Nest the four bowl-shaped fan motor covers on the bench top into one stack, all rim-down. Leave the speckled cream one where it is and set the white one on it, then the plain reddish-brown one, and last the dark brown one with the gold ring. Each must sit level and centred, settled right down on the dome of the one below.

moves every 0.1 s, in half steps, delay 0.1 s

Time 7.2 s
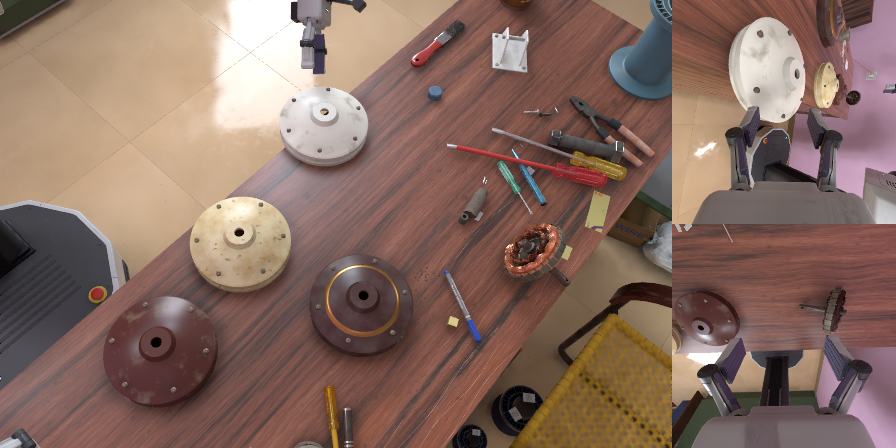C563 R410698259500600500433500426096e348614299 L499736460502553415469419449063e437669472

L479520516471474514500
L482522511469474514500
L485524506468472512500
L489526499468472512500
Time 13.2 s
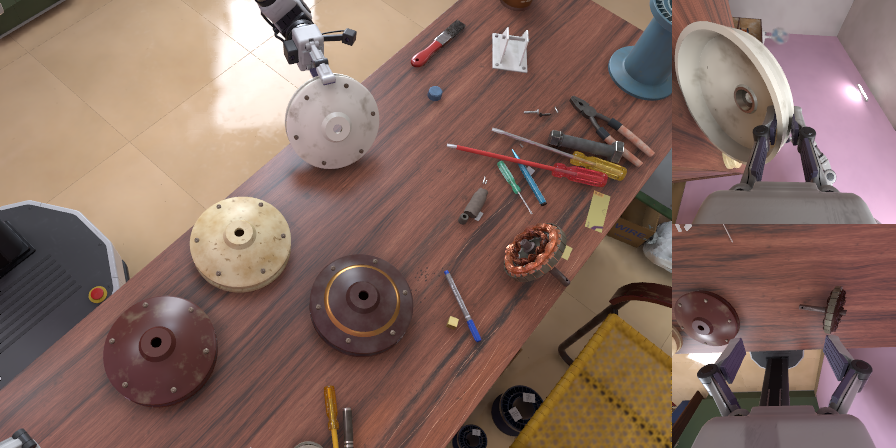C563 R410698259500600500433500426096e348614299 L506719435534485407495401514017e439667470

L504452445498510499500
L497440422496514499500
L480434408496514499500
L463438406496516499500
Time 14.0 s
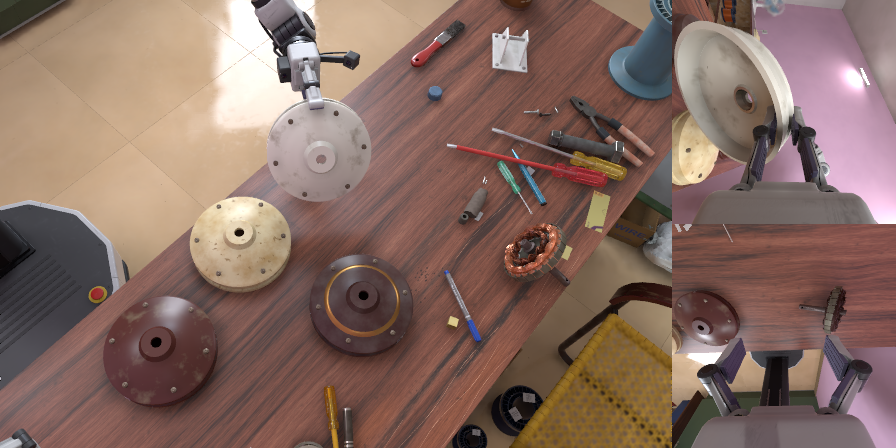C563 R410698259500600500433500426096e348614299 L499703405519483403497401517017e435657475

L426462412496514499500
L422466413496514499500
L418470414498516499500
L418474416498516500500
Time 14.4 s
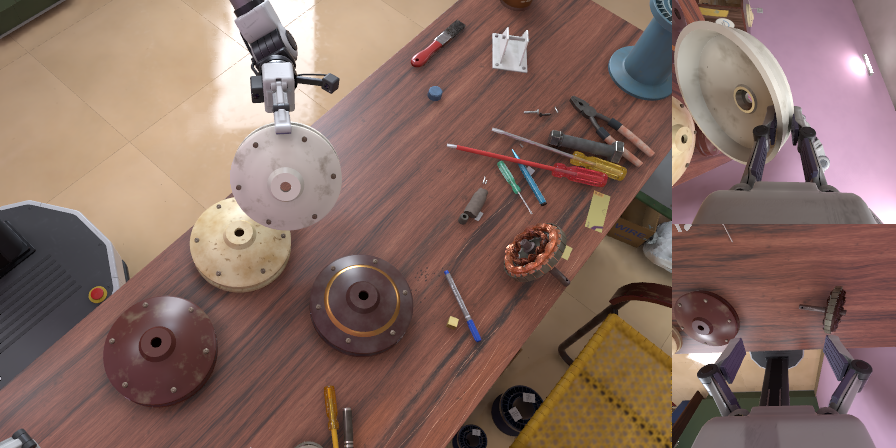C563 R410698259500600500433500426096e348614299 L486697387511481402498402519017e433655477

L419480418496518501500
L423486425496520501500
L438494442498520499500
L455498460498516499500
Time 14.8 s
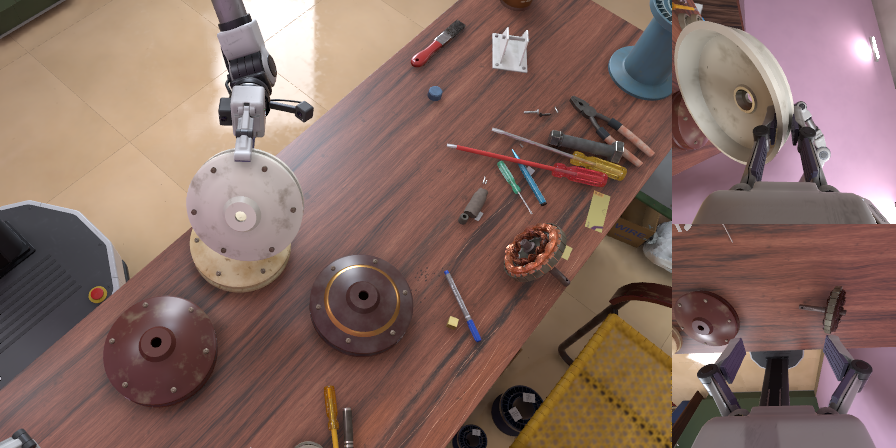C563 R410698259500600500433500426096e348614300 L472694372499480402501402520017e438647468

L477500481
L488498495498504500500
hold
hold
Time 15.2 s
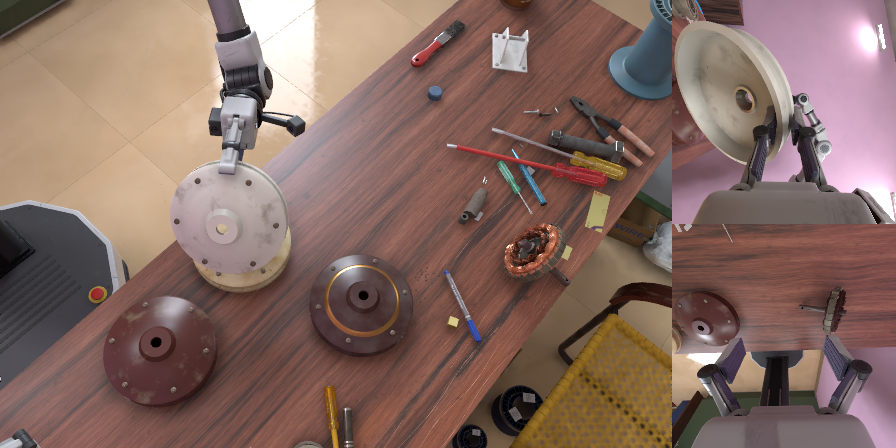C563 R410698259500600500433500426096e348614300 L468695368494480402502402520017e441643460

hold
L496508501
L496524501
L498548500
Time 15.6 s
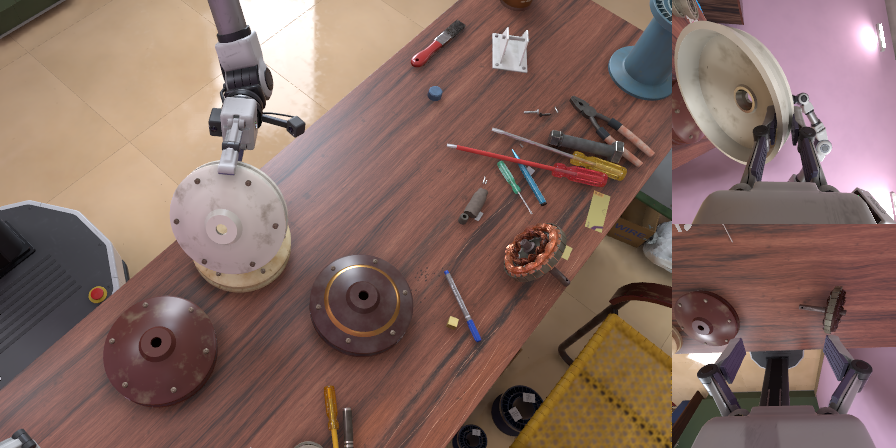C563 R410698259500600500433500426096e348614300 L468696368493480402502402520017e442643459

L500562498
L498562499498500500500
L498550499
L496530499
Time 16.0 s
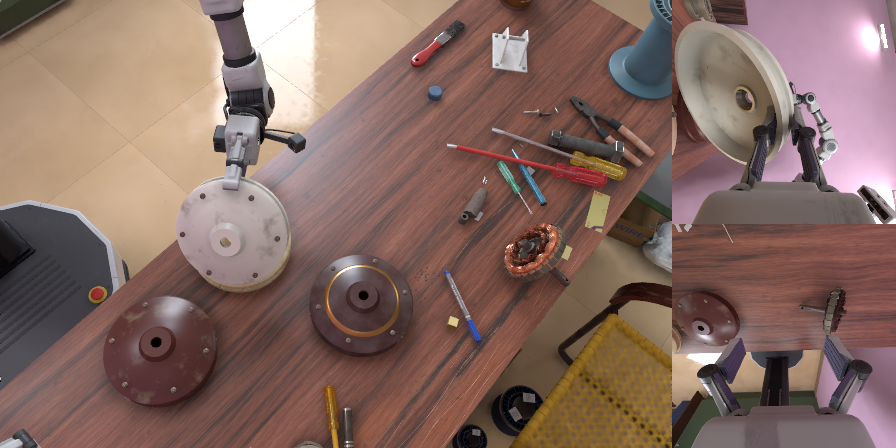C563 R410698259500600500433500426096e348614300 L469708368493479402502402521017e447647447

L496516499500500500510
L496504499500500500505
hold
hold
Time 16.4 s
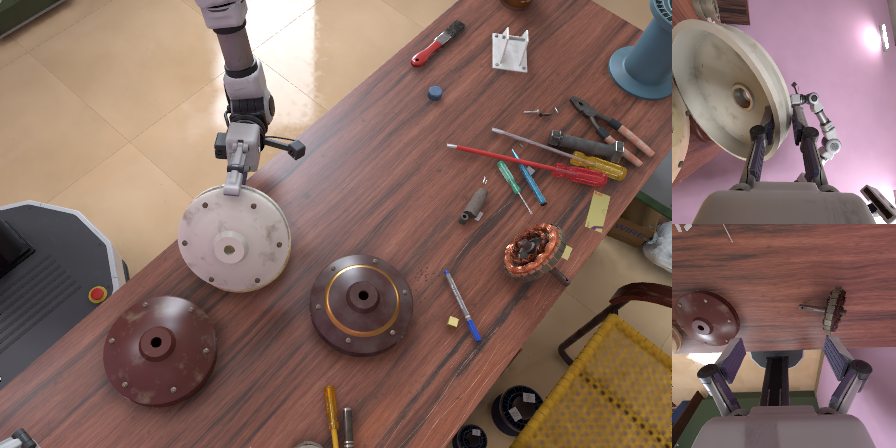C563 R410698259500600500433500426096e348614300 L468711368493479402502402521022e448650442

L499496502500500500504
L498498509502500500500
L498502515506500499511
L499512527512500497500
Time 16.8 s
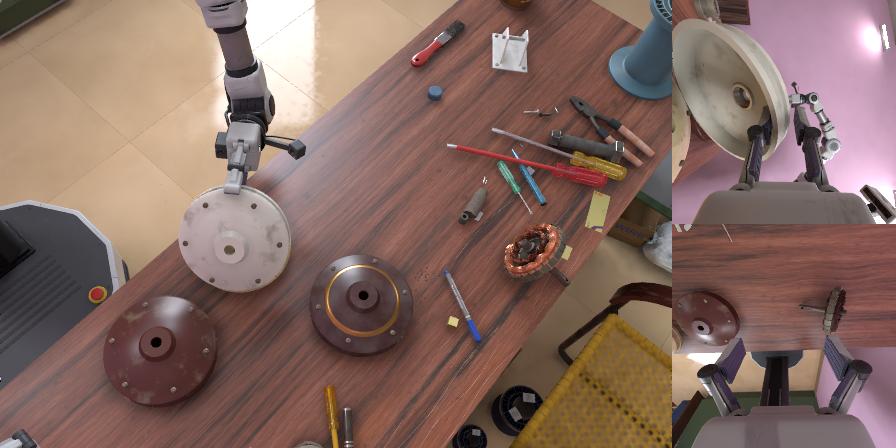C563 R410698259500600500433500426096e348614300 L469712369493480402502402520030e448650443

L499524537520500497508
L501540545526500497500
L499552546531500498509
L500562539534500497500
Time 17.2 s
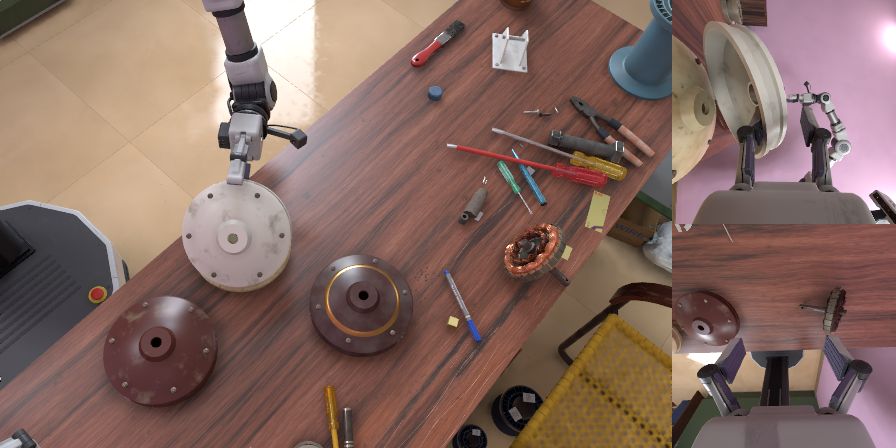C563 R410698259500600500433500426096e348614300 L469718376493493401501400507048e446651452

L500562531536500497505
L501560527538500496500
L499552527536500497500
L500542531531500498500
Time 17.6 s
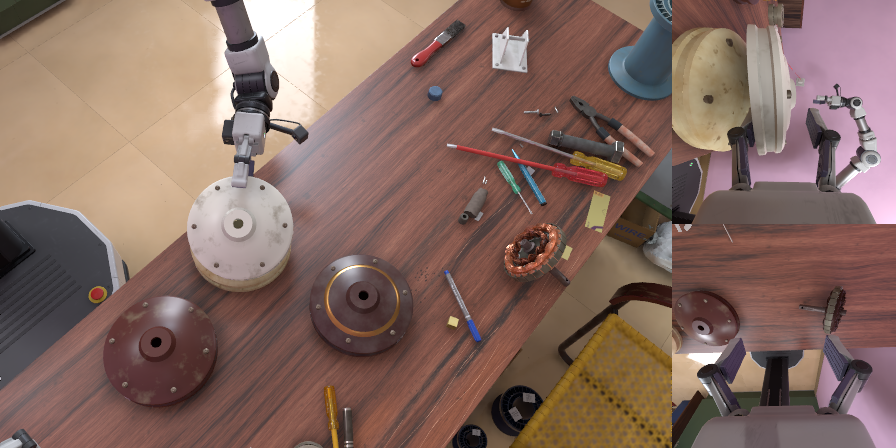C563 R410698259500600500433500426096e348614300 L470730382493516401499401484059e443653459

L498532533522498498500
L500524533514500498500
L497520530
L498514523
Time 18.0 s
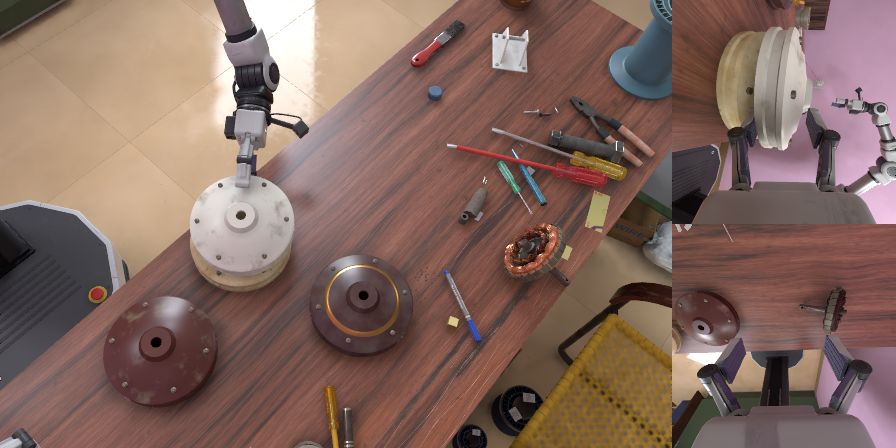C563 R410698259500600500433500426096e348614300 L470737388493528404498404472059e441654465

L498508515
L498502509
hold
hold
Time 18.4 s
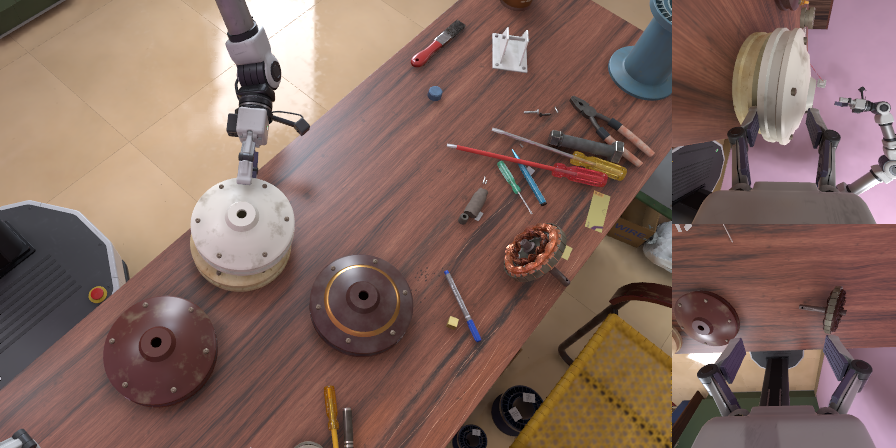C563 R410698259500600500433500426096e348614300 L470739391493529404498404471059e440656466

hold
L494496501
L491496504
L487496507
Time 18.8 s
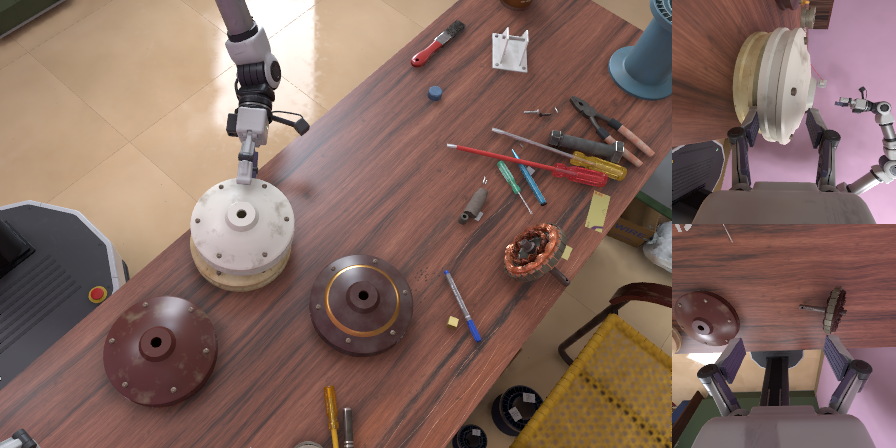C563 R410698259500600500433500426096e348614300 L470739391493529404498404471059e440656466

L485496508
L487494507
L489494507
hold
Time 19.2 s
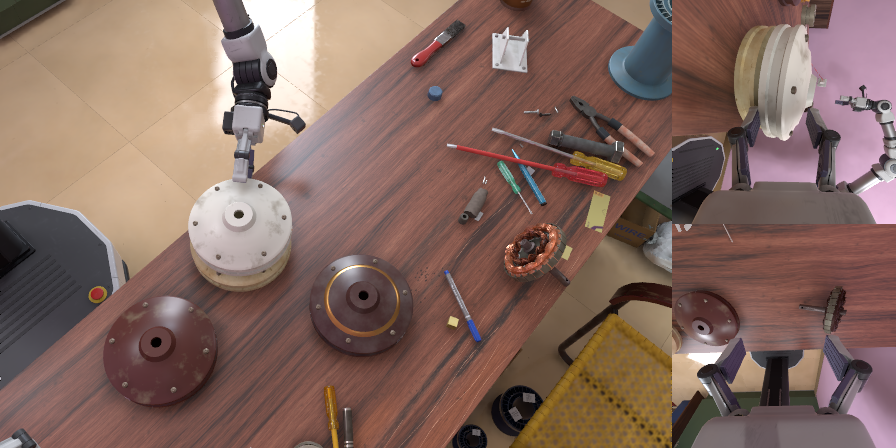C563 R410698259500600500433500426096e348614300 L468739392493529404498404471059e439657470

L494496501
hold
hold
hold
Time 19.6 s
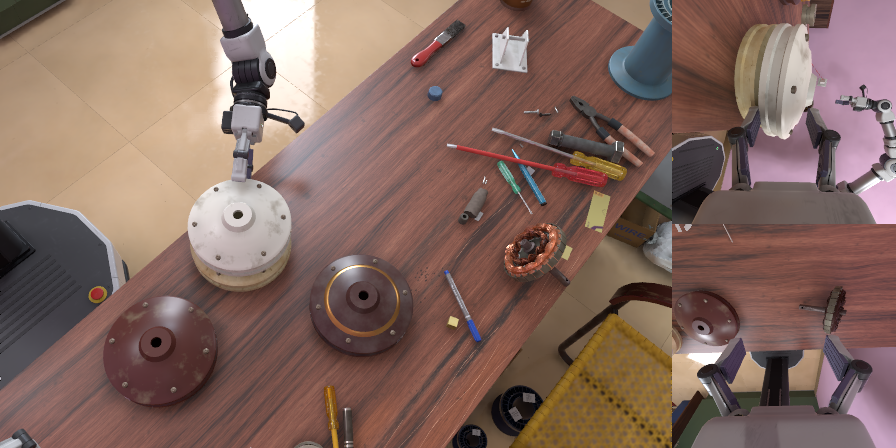C563 R410698259500600500433500426096e348614299 L468740392493529404498404471059e438657471

L498494499
L497494495
L498492490
L497492486
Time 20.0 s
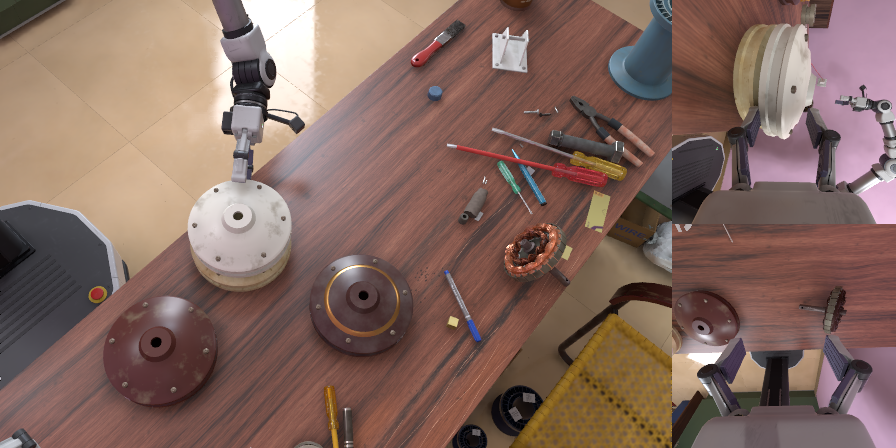C563 R410698259500600500433500426096e348614300 L468739391493529404498404471059e438657470

L498492486
L498494490
L498498499
L497500503
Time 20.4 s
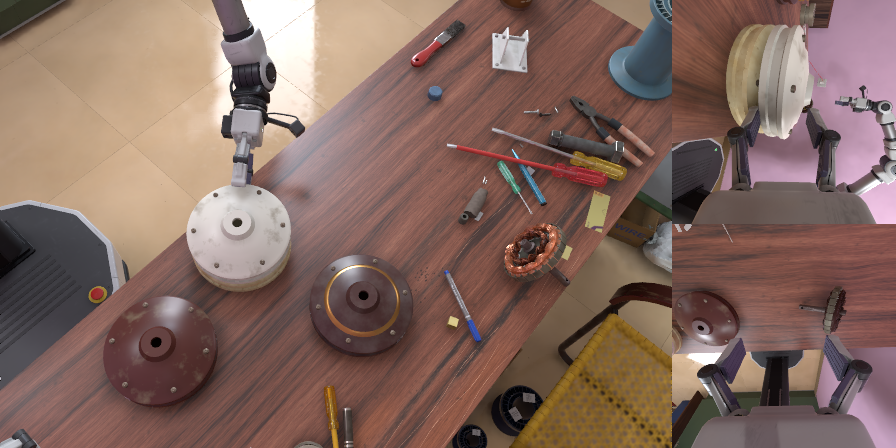C563 R410698259500600500433500426096e348614300 L468739389493529404498404471059e440655467

L498506509
L497508513
L497508521
L497502530
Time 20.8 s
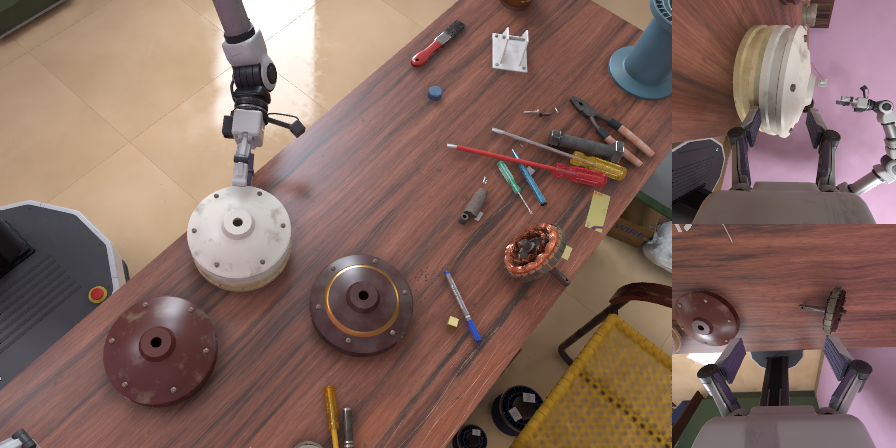C563 R410698259500600500433500426096e348614300 L468741391493529404498404471059e440656466

L500498531
L499494527
L498494517
hold
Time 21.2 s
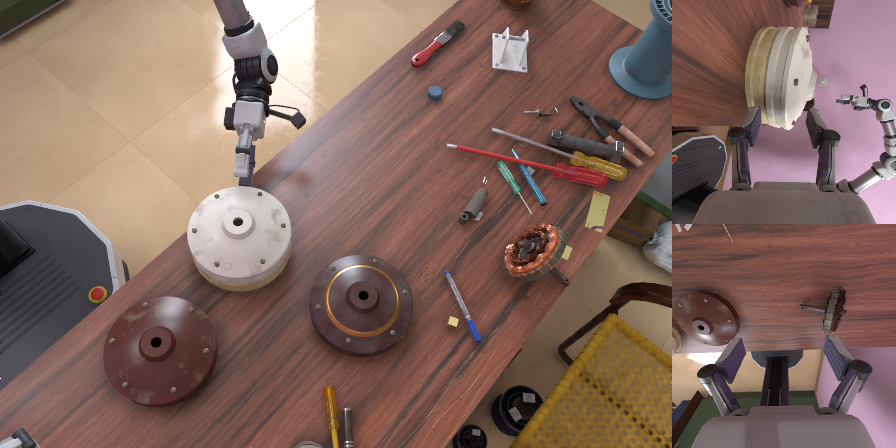C563 R410698259500600500433500426096e348614300 L468741396493529404498404471059e438658471

hold
hold
hold
hold
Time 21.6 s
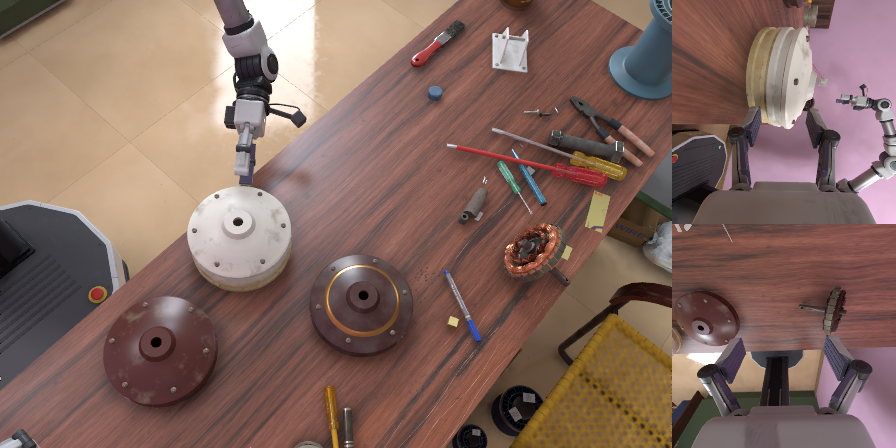C563 R410698259500600500433500426096e348614299 L468741396493529404498404471059e437659473

L497496503
hold
hold
L496496501
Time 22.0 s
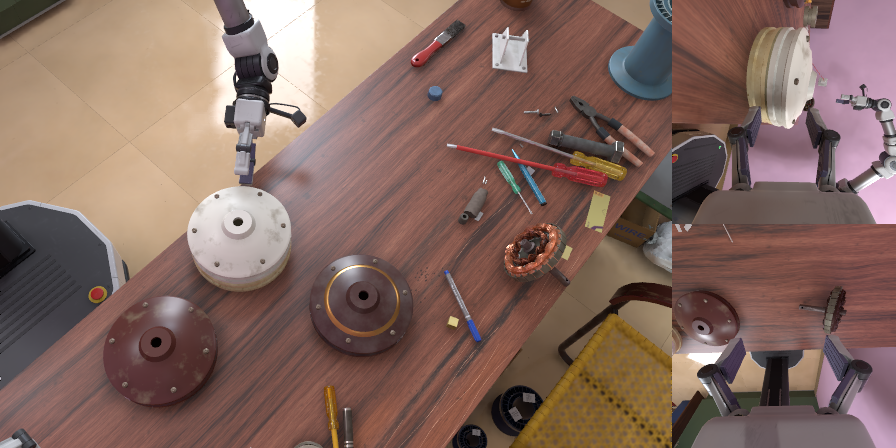C563 R410698259500600500433500426096e348614299 L468741397493529404498404471059e437659473

hold
hold
L504482499505504497500
L513466495511508495500
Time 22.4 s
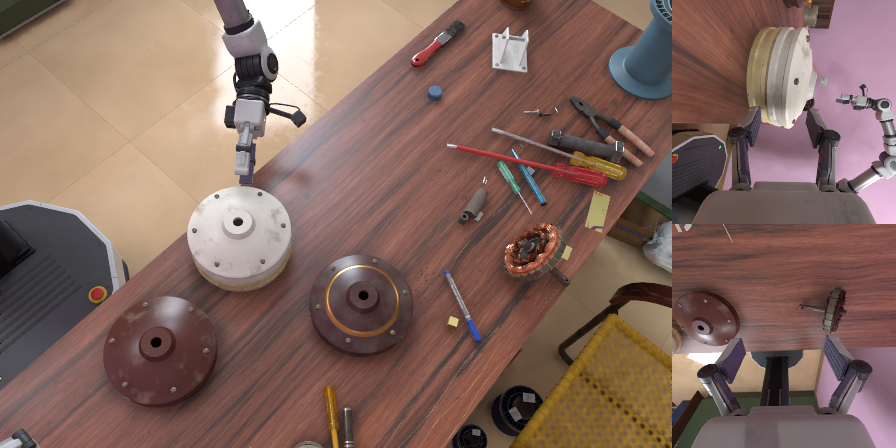C563 R410698259500600500433500426096e348614299 L468741397493529405498404471059e437659473

L525444483518516491500
L526432473524522488500
L522428457529524484500
L510434442531522484493
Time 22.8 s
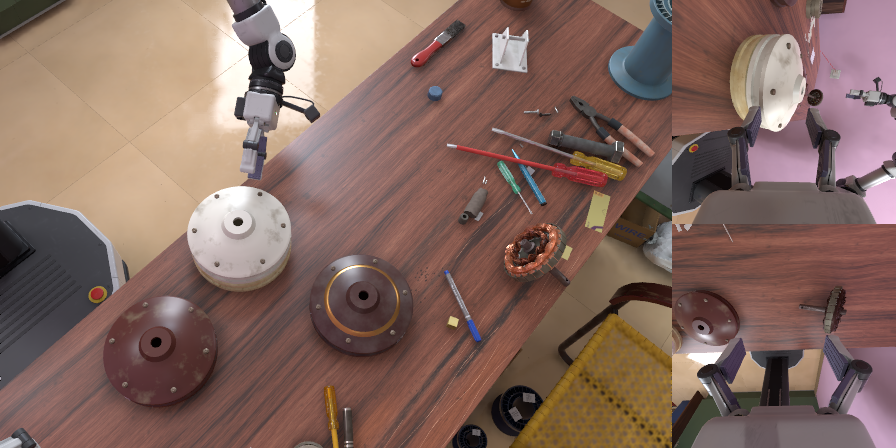C563 R410698259500600500433500426096e348614299 L474731393485542410488409460059e435655475

L494446427533520483500
L481458416532518481484
L468470409532516481500
L462480402534514481500
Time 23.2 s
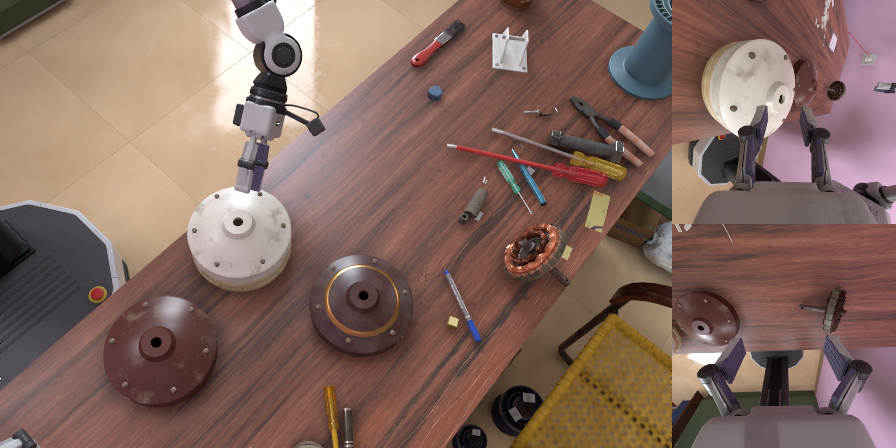C563 R410698259500600500433500426096e348614299 L473722378480562424472422444041e439638462

L457490397534514481500
L454498394534514479500
L452506395532514479500
L453512397532514479500
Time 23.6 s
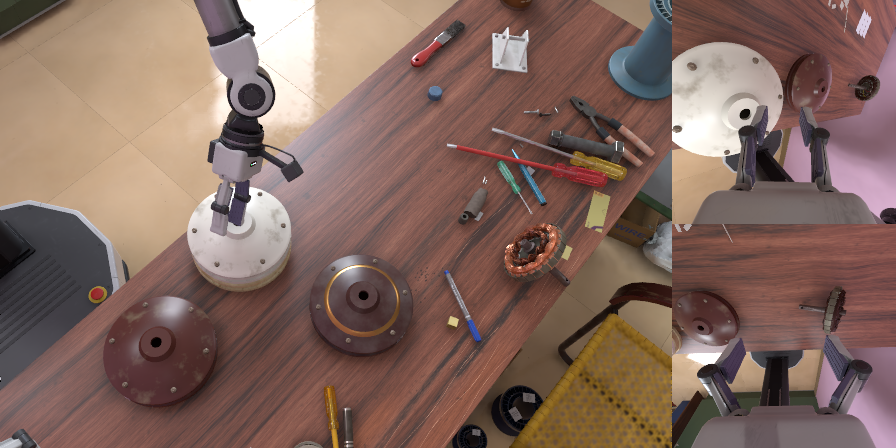C563 R410698259500600500433500426096e348614300 L465721358483580443457442431041e439619433

L455518398532516479500
L458520399532516479500
L458524399532518479500
L458526401530518480500
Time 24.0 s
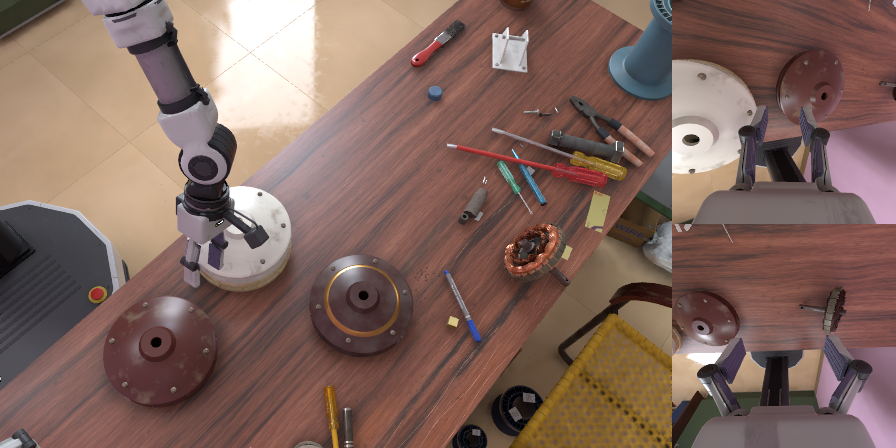C563 R410698259500600500433500426096e348614300 L457724339490593464442465426041e430611396

L456530400530518480500
L456532402528518480500
L458530410524516481500
L462528423521514484500
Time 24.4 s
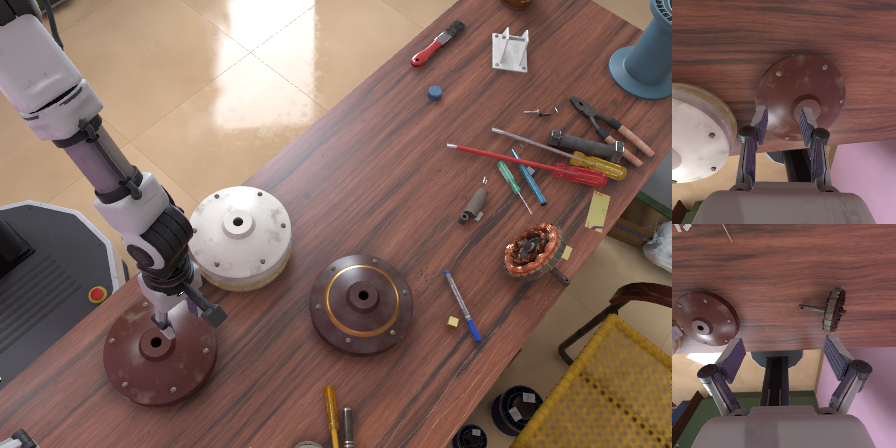C563 R410698259500600500433500426096e348614300 L449730320500599484430489429041e413615366

L472520445514510488500
L481512466509506494500
L490504486
hold
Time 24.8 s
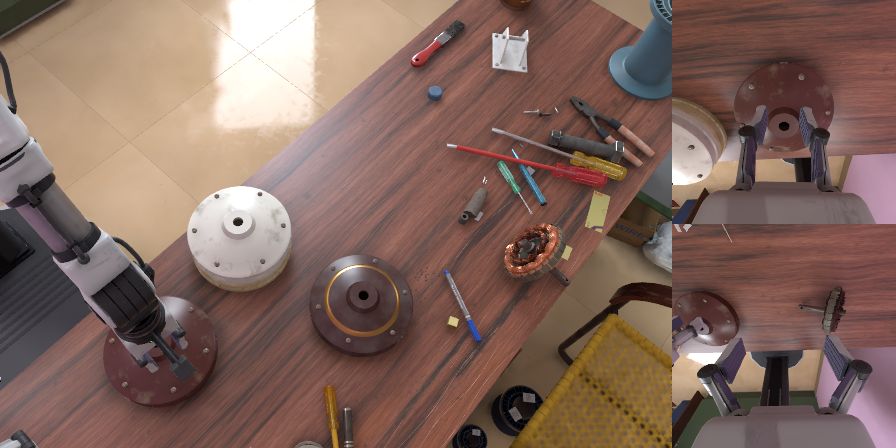C563 R410698259500600500433500426096e348614300 L444734310506600494426501433041e403621352

hold
hold
L498498500
hold
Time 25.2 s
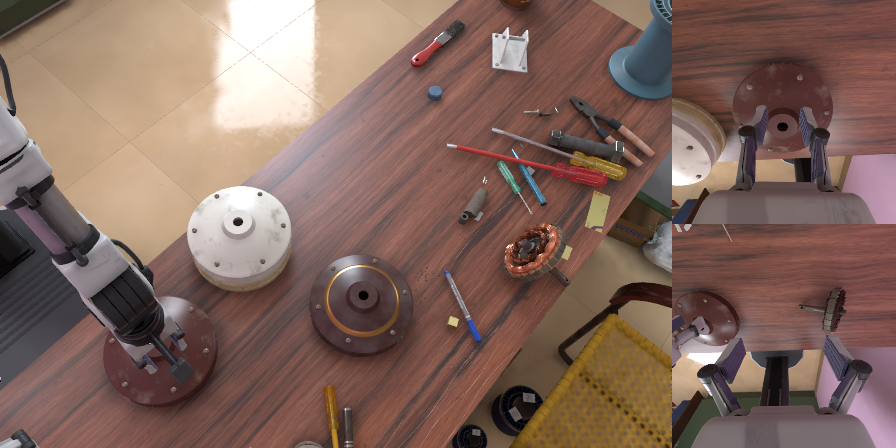C563 R410698259500600500433500426096e348614300 L444734310506600494426500433041e402622352

L500500500
hold
hold
hold
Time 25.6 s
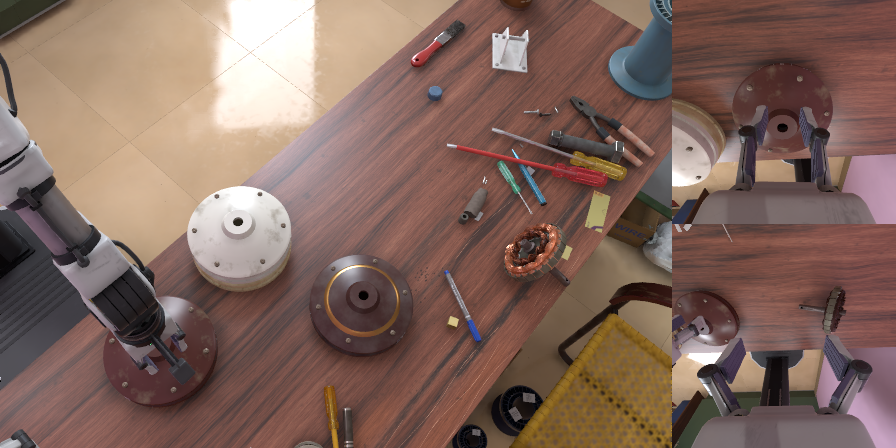C563 R410698259500600500433500426096e348614300 L444734309506600494426500433041e403622352

L500506500
L502516500
L500526500
L499526502
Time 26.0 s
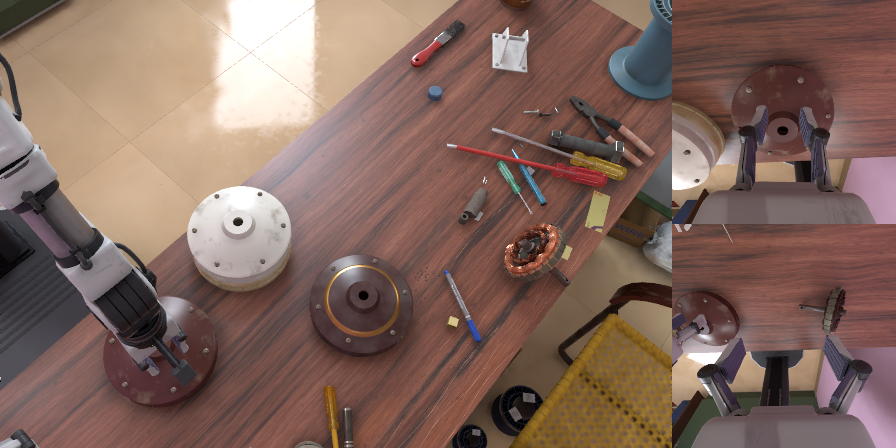C563 R410698259500600500433500426096e348614300 L445737309506600494426500433041e403623351

L491520513
L483510523500498500500
L473502540500494502500
L464500555503490503500
